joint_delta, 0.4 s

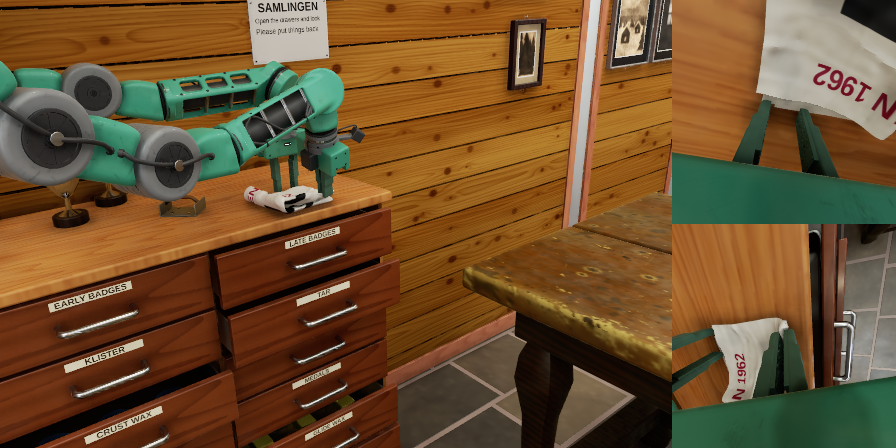R joints -14 42 12 49 160 104 162, 670 -13 965, 22 27 -94, 4 -96 -27, 4. L joints -9 53 18 21 143 112 59, 664 128 951, 0 0 -100, -100 7 0, 33. Torso joints 350. Base. Camera -17 -904 1309, 59 73 -34, 77 -64 -5

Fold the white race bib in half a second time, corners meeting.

R501506497495502496501497 L500499499500500499501501 B500500500
